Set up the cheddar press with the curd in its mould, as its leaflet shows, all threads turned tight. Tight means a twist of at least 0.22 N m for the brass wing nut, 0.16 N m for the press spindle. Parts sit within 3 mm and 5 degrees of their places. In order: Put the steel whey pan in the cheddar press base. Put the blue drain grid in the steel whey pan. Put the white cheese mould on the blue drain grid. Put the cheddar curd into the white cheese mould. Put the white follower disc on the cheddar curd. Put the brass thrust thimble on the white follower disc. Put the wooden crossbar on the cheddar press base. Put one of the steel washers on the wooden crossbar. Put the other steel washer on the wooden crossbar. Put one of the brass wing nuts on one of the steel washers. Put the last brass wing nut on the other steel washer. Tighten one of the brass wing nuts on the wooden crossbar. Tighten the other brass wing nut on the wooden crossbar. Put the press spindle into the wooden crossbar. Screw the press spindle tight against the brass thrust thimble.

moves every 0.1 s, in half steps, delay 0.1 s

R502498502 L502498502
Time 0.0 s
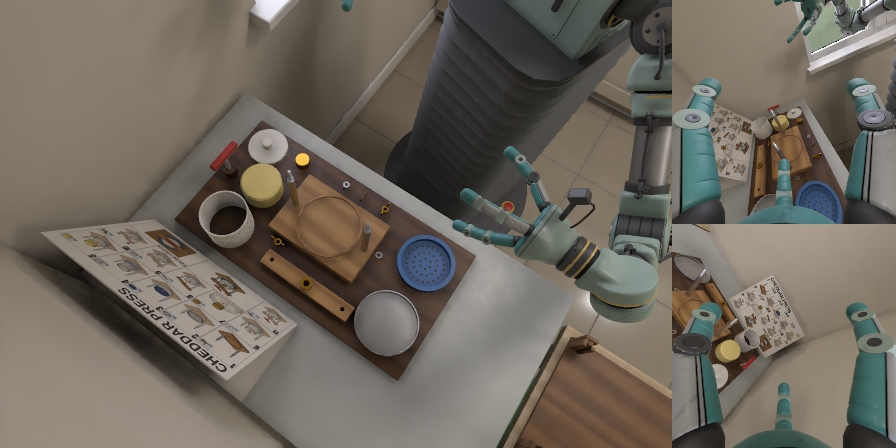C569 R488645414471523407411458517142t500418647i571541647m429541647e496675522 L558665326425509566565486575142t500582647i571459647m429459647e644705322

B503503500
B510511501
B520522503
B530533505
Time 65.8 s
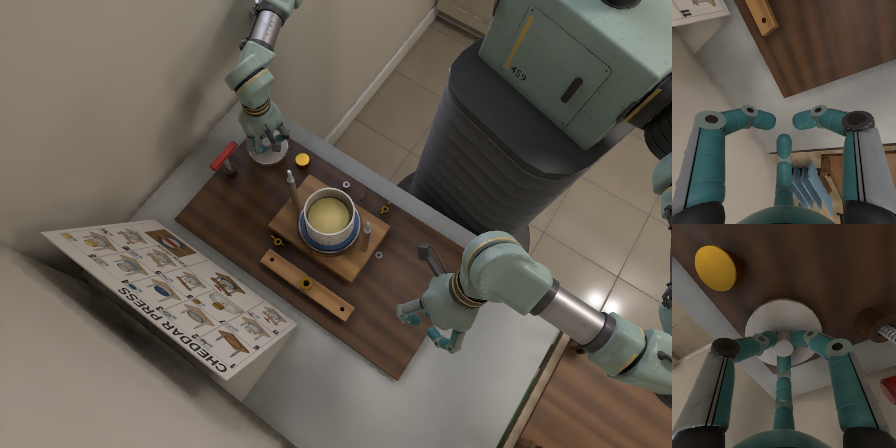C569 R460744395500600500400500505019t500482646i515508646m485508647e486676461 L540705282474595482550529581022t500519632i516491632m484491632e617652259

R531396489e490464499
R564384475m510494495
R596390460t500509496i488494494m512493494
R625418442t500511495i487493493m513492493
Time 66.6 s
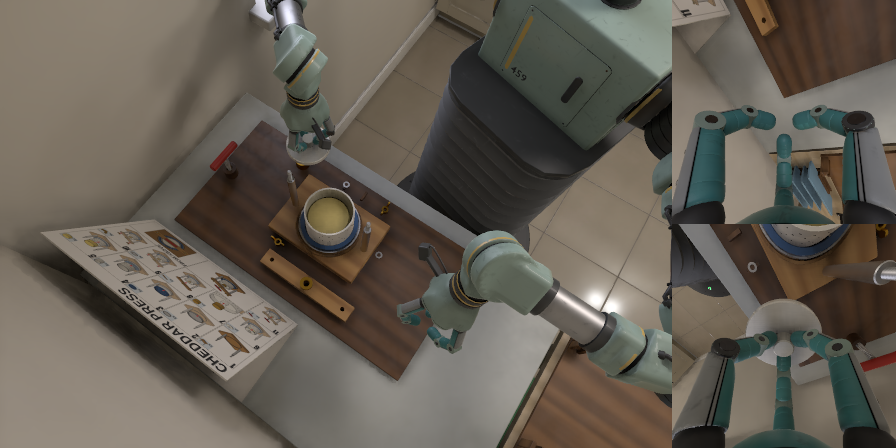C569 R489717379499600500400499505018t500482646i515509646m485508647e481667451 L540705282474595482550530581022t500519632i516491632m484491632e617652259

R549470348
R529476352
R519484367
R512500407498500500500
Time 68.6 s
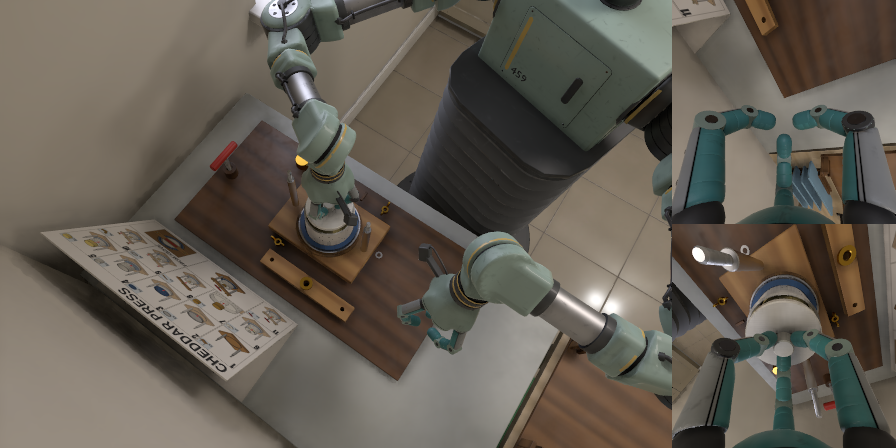C569 R498715343500600499400500505018t500482646i515509646m485508647e482667411 L540705282474595482550529581022t500519632i516491632m484491632e618652259

R502508502
R502508500
R502510500
R502512500
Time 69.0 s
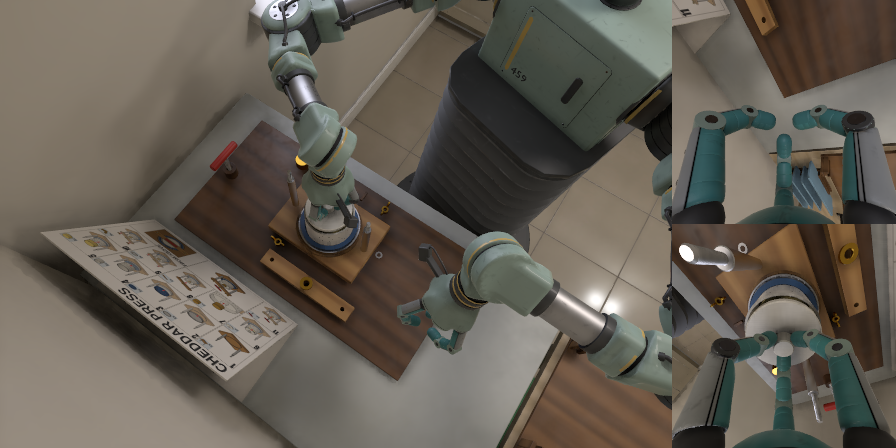C569 R498717343499600500400499505018t500482646i515509646m485508647e482668411 L540705282474595482550529581022t500519632i516491632m484491632e618652259

R502510502
R502510502
R502510502
R502512502e500500498
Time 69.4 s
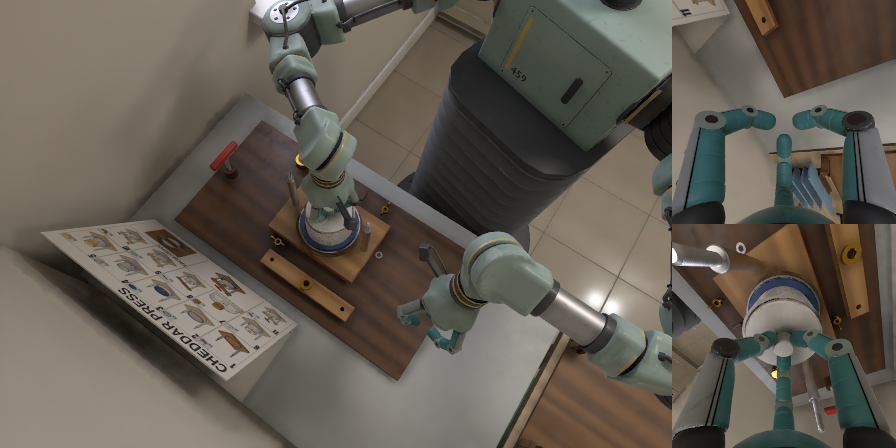C569 R498719343499600500400499505018t500482646i515509646m485508647e483670411 L540705282474595482550529581022t500519632i516491632m484491632e618652259

R502512502
R500510502
R500510502
R500510502
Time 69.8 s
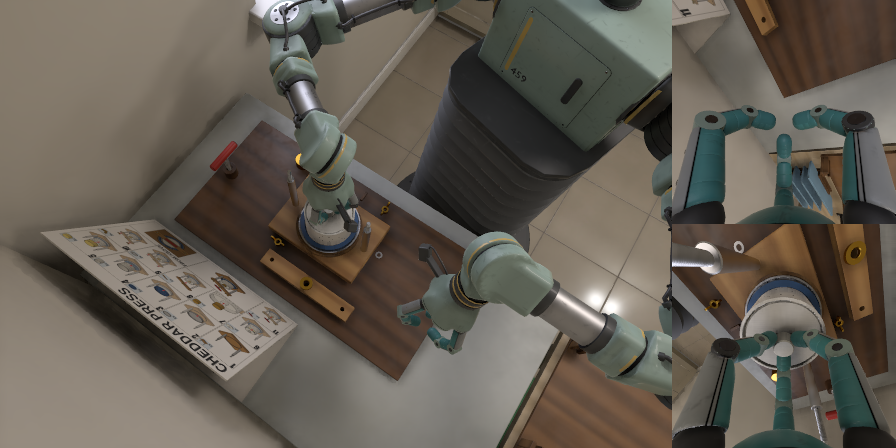C569 R498722343499600500400499505018t500482646i515509646m485508647e483670411 L540705282474595482550529581022t500519632i516491632m484491632e618652259

R502512502
R502510502
R502510502
R502510502
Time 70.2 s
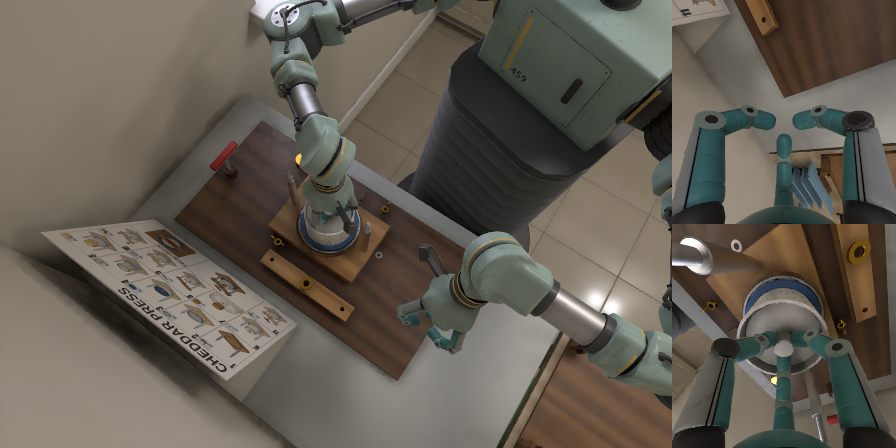C569 R498724343499600500400499505018t500482646i515509646m485508647e483671411 L540705282474595482550529581022t500519632i516491632m484491632e618652259

hold
Ri487492493m513491493
hold
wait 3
R502500502
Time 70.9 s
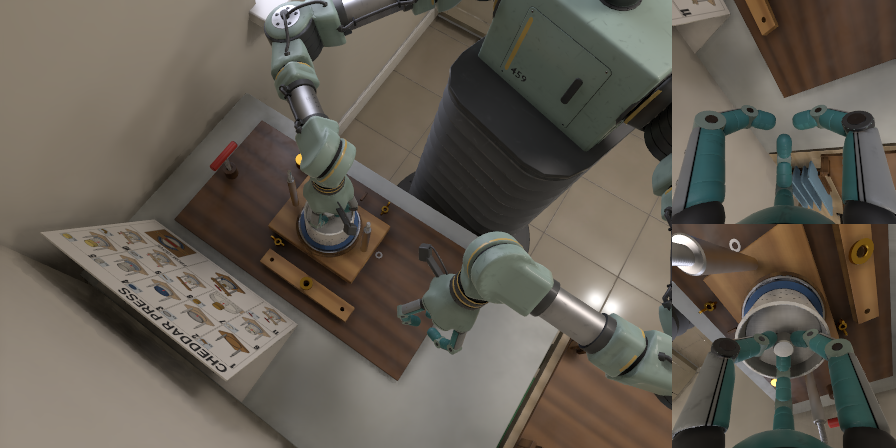C569 R498725343499600500400499505018t500482646i515508646m485508647e483672411 L540705282474595482550529581022t500519632i516491632m484491632e618652259

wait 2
Rt500506498i493496497m507496497
Rt500499500i499500500m501500500
Rt500498500i501501500m499501500
Rt500497500i502501500m498501500
Rt500497500i503502500m497502500
Rt500494500i506504500m493504500
Rm494504500
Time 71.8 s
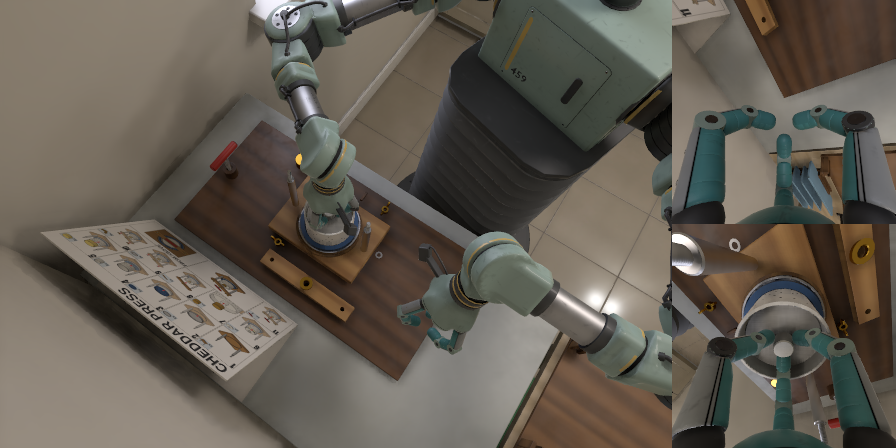C569 R498726343499600500400499505026t500478647i518510647m482510647e483672411 L540705282474595482550529581022t500519632i516491632m484491632e618652259

Ri504502500m496503500
hold
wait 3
R500484502498500504500t500494500i505503500m495503500
R500464504494500505500
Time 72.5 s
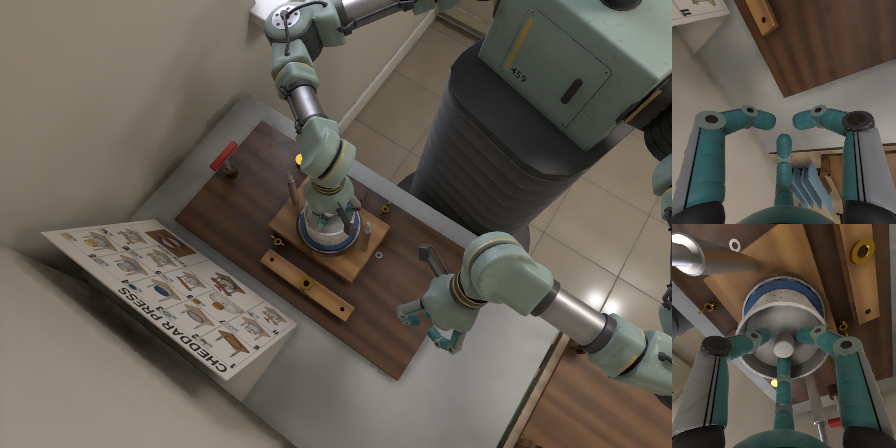C569 R498726343499600500400499505036t500474647i522513647m477513647e483672411 L540705282474595482550529581022t500519632i516491632m484491632e618652259

R499430514485500513500
R493402530479500516500
R480394565478500520500e479454579
R466404597482500519500e481452609
